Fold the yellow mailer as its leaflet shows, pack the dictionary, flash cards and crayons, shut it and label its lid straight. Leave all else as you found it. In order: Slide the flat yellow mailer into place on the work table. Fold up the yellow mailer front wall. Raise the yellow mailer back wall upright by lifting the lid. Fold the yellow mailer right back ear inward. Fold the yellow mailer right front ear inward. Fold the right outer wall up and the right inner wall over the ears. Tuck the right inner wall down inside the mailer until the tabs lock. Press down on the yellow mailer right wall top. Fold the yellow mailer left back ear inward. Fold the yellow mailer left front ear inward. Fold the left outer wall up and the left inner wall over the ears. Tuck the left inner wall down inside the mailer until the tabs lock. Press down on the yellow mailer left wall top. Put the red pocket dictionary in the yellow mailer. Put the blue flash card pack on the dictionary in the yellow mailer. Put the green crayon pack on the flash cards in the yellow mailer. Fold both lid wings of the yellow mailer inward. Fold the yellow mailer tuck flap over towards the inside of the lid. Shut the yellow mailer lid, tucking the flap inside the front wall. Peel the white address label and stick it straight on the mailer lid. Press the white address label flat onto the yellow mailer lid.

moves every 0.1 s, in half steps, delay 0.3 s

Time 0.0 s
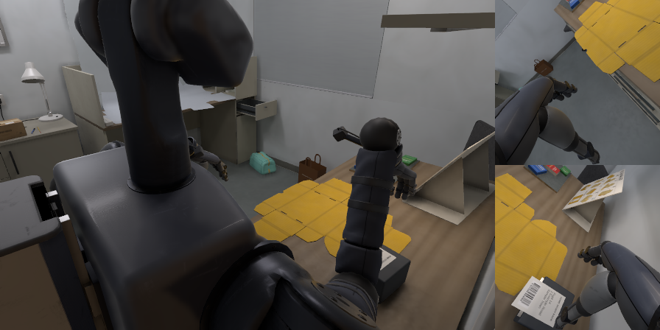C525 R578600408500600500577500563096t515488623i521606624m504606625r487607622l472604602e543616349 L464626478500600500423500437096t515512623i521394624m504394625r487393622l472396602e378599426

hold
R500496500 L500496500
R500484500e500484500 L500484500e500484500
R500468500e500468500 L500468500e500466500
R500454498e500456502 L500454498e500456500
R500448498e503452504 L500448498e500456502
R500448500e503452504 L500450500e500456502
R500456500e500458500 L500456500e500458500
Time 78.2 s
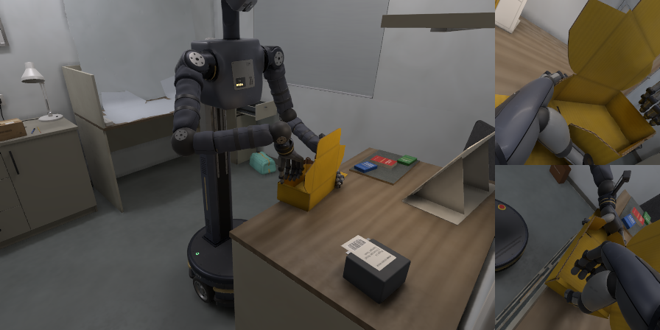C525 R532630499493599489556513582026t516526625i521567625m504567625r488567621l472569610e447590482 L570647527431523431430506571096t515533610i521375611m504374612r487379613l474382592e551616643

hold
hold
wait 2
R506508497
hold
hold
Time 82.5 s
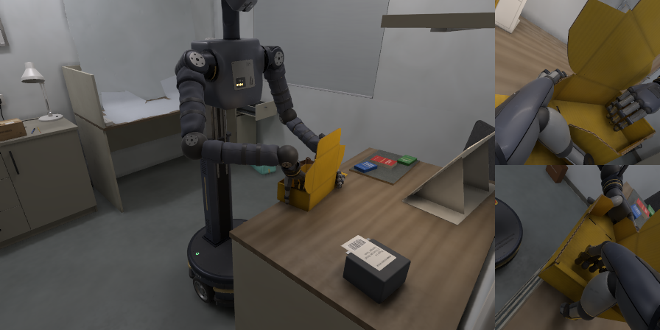C525 R538651494497600495557506582069t515505624i522588625m504588625r487590622l473590609e452596488 L570647527430523432431504572096t516537606i521370607m504370608r487374609l471378587e552616644

R500532498i498502500m499502501 L550484542t499500500l500498497
L565490548i500499499r500498498e525482526
Ri497504500m499504501 L562496542501500504500i500500499r500495495l499497496e526482520
L548498531l499497496e518488513
Ri497505500m499505501 L525500514i500501500r500497497
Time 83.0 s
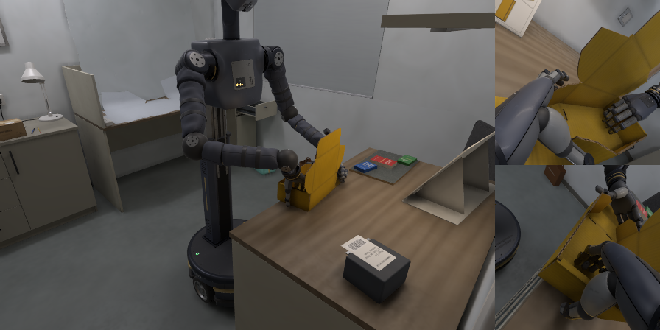C525 R539652494499600497556503583067t515505624i522587625m504587625r487590622l473590609e453596488 L578642536430518431430501572096t515536606i521370607m504370608r487374609l470378587e555613650

Ri497506500
Ri496506500m499506501 L503504495
hold
Ri496507501m499506502 L504504497i500500501
Rm499507502 Lt500498503i500503504m500501502
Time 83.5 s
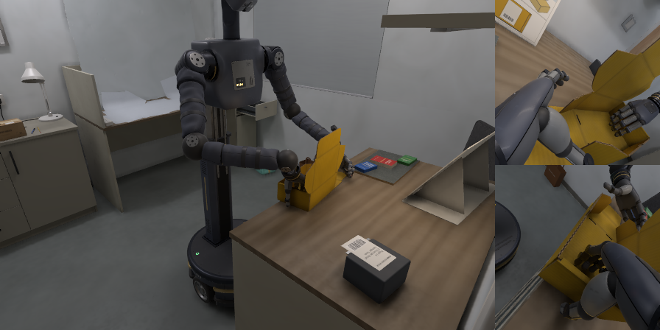C525 R538652494499600497556503583068t515505624i522587625m504587624r487590622l473590609e453596488 L584642541430518431430500572096t515536606i521370606m504370608r487369604l470377586e558611652

Lt501492508i500509509m500507506r500504504l499499499
Ri496508499m500507501 Lt501484513i500516513m500511510r500509509l500504505
R502532500 Lt499479514i500520514m500519514r500519515l501512512
Rm500507501 Lt500483509i500514508m500514510r500515511l502515514
Lt501490505i500510505m500513507l501511510
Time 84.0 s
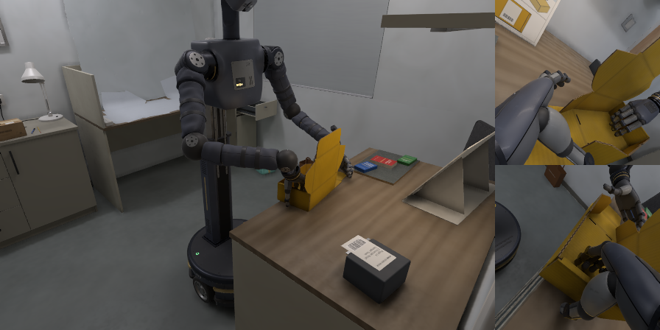C525 R538652494499600498556503583069t515505624i521588626m504589625r487590622l473590609e453596488 L584642541430518431430500572096t516526616i521381617m504377616r487374610l470378588e557611652

Lt500496502m500507503r500509504l501507505
Ri499499500 Ll501505503
Ri499497500
Ri500496500 L511502492502500500500t500493501i500507501m500508500r500509501l500505503
Ri500494501m499505503 L530504485505498495500t500485501i500512501m500513500r500513500l500509505
